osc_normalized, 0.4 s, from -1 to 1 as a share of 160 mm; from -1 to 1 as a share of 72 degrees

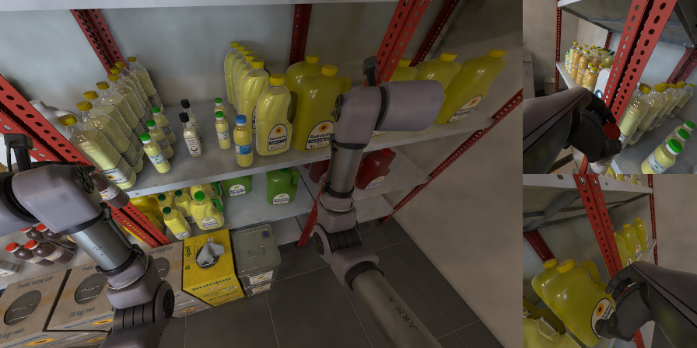R 617 -349 1394, 76 22 -61, 28 -96 0, 46, tips 15 16 124, 23 77 126, 5 77 126, -11 40 66, -27 38 60. L 608 318 1343, 75 -26 -61, -33 -94 0, 26, tips 15 -26 124, 22 -66 125, 5 -68 125, -12 -43 56, -28 -40 50. Base. Camera 236 -19 1632, 65 -16 -74, -24 -97 0

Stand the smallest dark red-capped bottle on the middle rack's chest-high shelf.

[0.000, 0.000, 0.000, 0.000, 0.000, 0.000, 0.05, 0.000, 0.000, 0.000, 0.000, 0.000, 0.000, 0.000, 0.000, 0.000, 0.000, 0.000, 0.000, 0.000, 0.000, 0.000, 0.000, 0.000, 0.000, 0.000, 0.000, 0.000, 0.77, 0.000, 0.000, 0.000, 0.000, 0.000, 0.000, 0.000, 0.000, 0.000, 0.000, 0.000, 0.000, 0.000, 0.000, 0.000, 0.000, -0.100, 0.000]
